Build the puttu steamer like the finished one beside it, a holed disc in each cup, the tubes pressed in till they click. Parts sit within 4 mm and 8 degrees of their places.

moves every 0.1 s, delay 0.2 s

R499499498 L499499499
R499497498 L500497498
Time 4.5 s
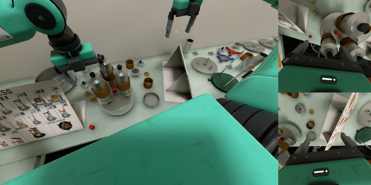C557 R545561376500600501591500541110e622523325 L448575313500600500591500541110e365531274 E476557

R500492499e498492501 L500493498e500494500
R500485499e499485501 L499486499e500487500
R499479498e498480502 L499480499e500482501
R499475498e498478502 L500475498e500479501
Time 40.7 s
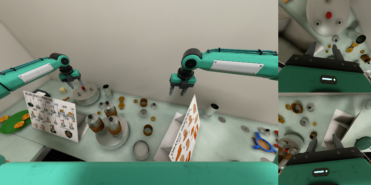C547 R551605343500600500599500490054e638541297 L381625378500600500591500541056e355564289 E500547

B471434478
B471435478
B472437479
B472438479
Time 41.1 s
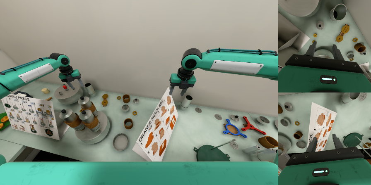C547 R551605343500600500599500490054e634541300 L381625378500600500591500541056e351564290 E500547

B473440480
B475442481
B476445482
B477448483
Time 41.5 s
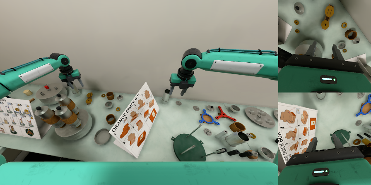C547 R551605343499600500599501490054e634541300 L381625378500600500591500541056e351564290 E500547

B479452484
B481456485
B482459486
B484464488
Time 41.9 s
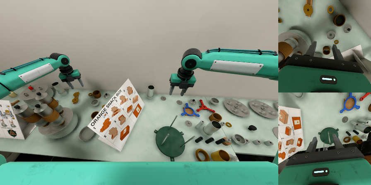C547 R551605343499600500599501490054e633541300 L381625378500600500591500541056e351564290 E500547

B487469490
B489473491
B491478493
B493483495
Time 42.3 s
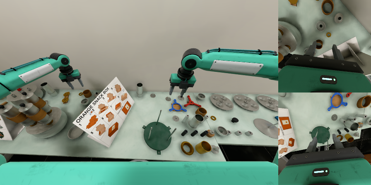C547 R551605343499600500599501490054e635541299 L381625379500600500591500541056e352564290 E500547

B495488496
B497494497
hold
hold
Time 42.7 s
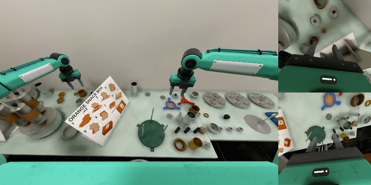C547 R551605343499600500599501490054e633541300 L381625378500600500591500541056e351564290 E500547

hold
hold
hold
R507502499
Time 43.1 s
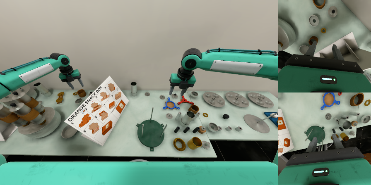C547 R551605343500600500599500490054e634541300 L381625378500600500591500541056e352564290 E500547

R514507500
R524513501
R534518502
R542522503 L501501499
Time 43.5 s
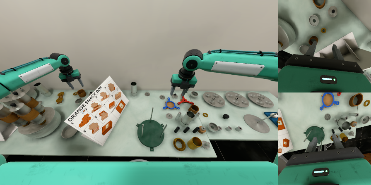C547 R556608343500600500599500490054e638544296 L381625378500600500591500541056e352564290 E500547

R545524503e519513475 L501504499
R545524503e517510475 L500508498
R545524503 L499513498
R545524503 L499519498
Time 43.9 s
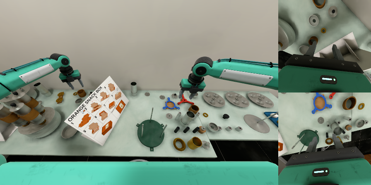C547 R574618345499600500599501490054e646550285 L381626378500600500591500541056e351565290 E500547

R545524503 L499523498
R545524504 L499526499
R545524504 L499528498500501500500
R544524503500501500500e506506487 L499529498e504509504
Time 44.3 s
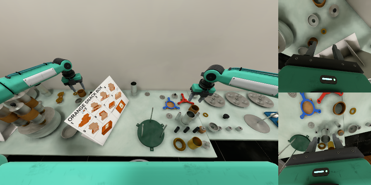C547 R594629347499600500599501490054e652555275 L380635378500600500591500541056e352569290 E500547

R544524503e504504489 L498529498e504509503
R544525503e503506492 L499529498e505511505
R544525503501500499500e502507494 L499529498e505511505
R543526503e501506497 L499529499e506511506
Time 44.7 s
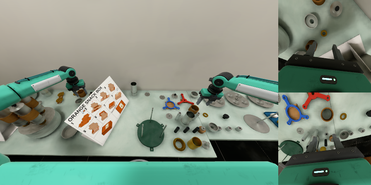C547 R611639349499600500599501489054e654558270 L380648378500600500592500540056e352572291 E500547

R541528504 L499528499501501500500
R537531503 L500527499
R531534502 L500525499
R518537501 L500520499
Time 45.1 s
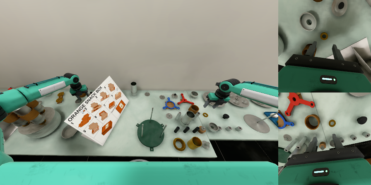C547 R633653351500600500599500489054e654562268 L379662378500600500592500539056e355578293 E500547

R506537499 L500515499
R500528499 L499510499
R499517499e495503512 L500506499
R499507499e497501507
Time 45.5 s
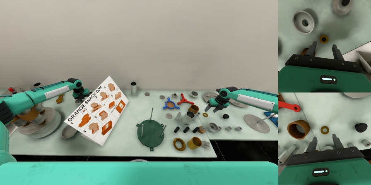C547 R640670351500600500599500489054e652567273 L379671378500600500592500539056e356582294 E500547

R499501499e498501505
Re499501502
hold
hold
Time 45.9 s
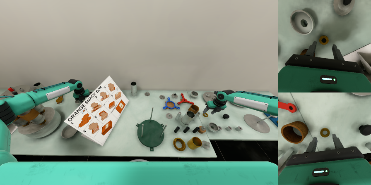C547 R640673352500600500599500489054e652567274 L379672378500600500592500539056e357582294 E500547

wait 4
L500500499
hold
hold
hold
